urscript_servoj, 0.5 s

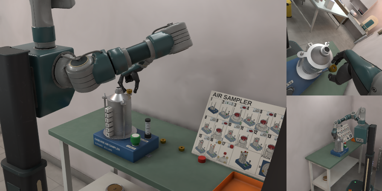R joints 113 39 -123 98 -37 53 106, 483 -49 259, 0 0 -100, -29 96 0, 37, tips 14 21 124, 24 71 125, 6 73 125, -10 42 59, -22 40 54. Torso joints 724. Base. Camera -692 -896 772, 78 51 -35, 55 -84 -1
servoj([1.9671, 0.6728, -2.1511, 1.7102, -0.6412, 0.9315, 1.8502])
rq_move(158)
set_thumb([0.014, 0.021, 0.124])
set_index([0.024, 0.071, 0.125])
set_middle([0.006, 0.073, 0.125])
set_ring([-0.010, 0.042, 0.059])
set_little([-0.022, 0.040, 0.054])
set_torso([0.724])
set_base([0.000, 0.000, 0.0000])

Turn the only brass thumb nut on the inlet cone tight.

servoj([1.8280, 0.4070, -2.0119, 1.3873, -0.6998, 1.5938, 1.0472])
rq_move(155)
set_thumb([0.015, 0.020, 0.124])
set_index([0.024, 0.073, 0.125])
set_middle([0.006, 0.074, 0.125])
set_ring([-0.010, 0.040, 0.066])
set_little([-0.021, 0.038, 0.058])
